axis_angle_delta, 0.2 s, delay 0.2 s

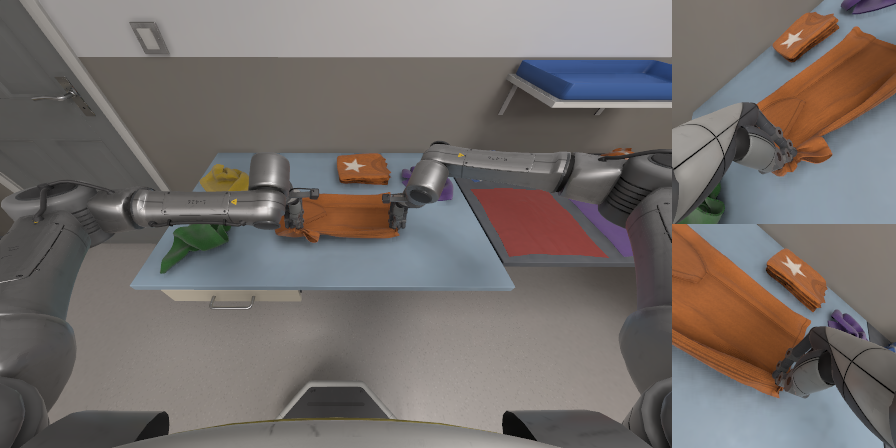R 611 -191 801, -19 0 -98, 98 -1 -19, 0, tips 19 52 132, 26 57 136, 4 50 133, -11 51 132. L 568 113 853, -20 0 -98, -98 0 20, 0, tips 19 -51 133, 27 -54 136, 4 -47 132, -11 -50 131. Base. Head 0 48. Camera 135 -1 1342, 67 0 -75, 0 -100 0

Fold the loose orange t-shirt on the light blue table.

right position: 1.1 0.0 0.6; rotation: 0.01 1.00 -0.01 5.2; thumb: 0.4 3.3 -2.0; index: -0.6 -2.4 -1.2; middle: 0.1 -0.8 -0.4; ring: 0.0 0.1 0.0
left position: 3.4 0.0 1.3; rotation: 0.02 1.00 0.01 4.9; gripper: 0.0; thumb: 0.4 -3.5 -2.1; index: -1.0 2.5 -1.3; middle: 0.2 0.5 -0.3; ring: 0.0 -0.2 0.1
base: 0.0 0.0 0.0
